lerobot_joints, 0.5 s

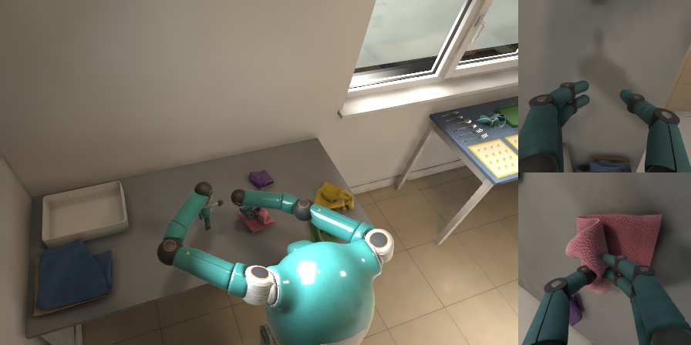R joints 93 -10 -83 29 71 -95 -48, 505 57 55, 11 -43 -90, -24 87 -44, 0, tips 0 -14 146, 12 4 146, -12 2 146. L joints 73 71 -63 97 -90 88 -138, 471 316 149, 0 2 -100, -100 0 0, 44, tips 0 31 146, 12 -30 146, -12 -30 147. Torso joints 486. Base. Camera -431 475 1567, 60 -26 -76, -33 -94 7
{"right_j1.pos": 93.1, "right_j2.pos": -9.5, "right_j3.pos": -83.0, "right_j4.pos": 28.6, "right_j5.pos": 70.9, "right_j6.pos": -94.7, "right_j7.pos": -47.7, "right_grip.pos": 0, "right_thumb_x.pos": 0.0, "right_thumb_y.pos": -14.1, "right_thumb_z.pos": 145.6, "right_index_x.pos": 11.5, "right_index_y.pos": 3.6, "right_index_z.pos": 146.0, "right_middle_x.pos": -11.5, "right_middle_y.pos": 2.3, "right_middle_z.pos": 145.5, "left_j1.pos": 73.2, "left_j2.pos": 71.5, "left_j3.pos": -62.9, "left_j4.pos": 97.4, "left_j5.pos": -90.4, "left_j6.pos": 88.4, "left_j7.pos": -138.1, "left_grip.pos": 35, "left_thumb_x.pos": 0.0, "left_thumb_y.pos": 31.2, "left_thumb_z.pos": 145.6, "left_index_x.pos": 11.5, "left_index_y.pos": -30.3, "left_index_z.pos": 146.4, "left_middle_x.pos": -11.5, "left_middle_y.pos": -29.7, "left_middle_z.pos": 146.5, "t1.pos": 486.2, "forward.pos": 0.0, "left.pos": 0.0, "turn_left.pos": 0.0}

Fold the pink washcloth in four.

{"right_j1.pos": 93.1, "right_j2.pos": -12.0, "right_j3.pos": -83.4, "right_j4.pos": 24.4, "right_j5.pos": 70.4, "right_j6.pos": -93.8, "right_j7.pos": -49.1, "right_grip.pos": 0, "right_thumb_x.pos": 0.0, "right_thumb_y.pos": 16.6, "right_thumb_z.pos": 128.2, "right_index_x.pos": 11.5, "right_index_y.pos": -19.1, "right_index_z.pos": 133.0, "right_middle_x.pos": -11.5, "right_middle_y.pos": -18.8, "right_middle_z.pos": 133.5, "left_j1.pos": 73.2, "left_j2.pos": 71.5, "left_j3.pos": -62.9, "left_j4.pos": 97.4, "left_j5.pos": -90.4, "left_j6.pos": 88.4, "left_j7.pos": -138.1, "left_grip.pos": 35, "left_thumb_x.pos": 0.0, "left_thumb_y.pos": 31.4, "left_thumb_z.pos": 145.0, "left_index_x.pos": 11.5, "left_index_y.pos": -30.2, "left_index_z.pos": 146.2, "left_middle_x.pos": -11.5, "left_middle_y.pos": -29.6, "left_middle_z.pos": 146.6, "t1.pos": 486.3, "forward.pos": 0.0, "left.pos": 0.0, "turn_left.pos": 0.0}
